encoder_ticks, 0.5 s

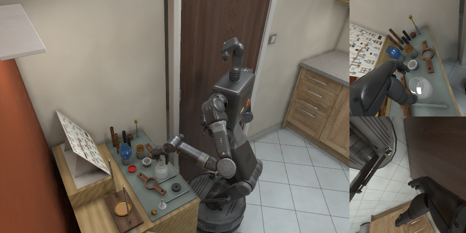R joints -15 8 -30 100 -16 -115 21, 91 -197 717, -81 -41 -42, 54 -26 -80, 96, tips 15 -12 123, 21 106 124, 4 106 125, -13 107 122, -28 104 102. L joints -48 35 43 133 56 -63 -6, 227 422 920, 0 0 -100, -100 7 0, 70, tips 15 -4 124, 23 -89 126, 6 -89 125, -10 -40 66, -22 -39 60. Torso joints 383. Base. Camera -422 1314 2055, 42 -68 -59, -85 -53 0
1880,2141,1703,3184,1866,739,2285,96,15,-12,123,21,106,124,4,106,125,-13,107,122,-28,104,102,1506,2442,2533,3557,2688,1333,1978,70,15,-4,124,23,-89,126,6,-89,125,-10,-40,66,-22,-39,60,383,0,0,2048

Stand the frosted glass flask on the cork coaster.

1880,2141,1703,3184,1867,739,2285,96,15,-12,123,21,106,124,4,106,125,-13,107,122,-28,104,102,1514,2417,2483,3521,2652,1377,1953,61,15,-10,124,23,-86,126,6,-84,125,-10,-40,65,-21,-39,59,383,0,0,2048
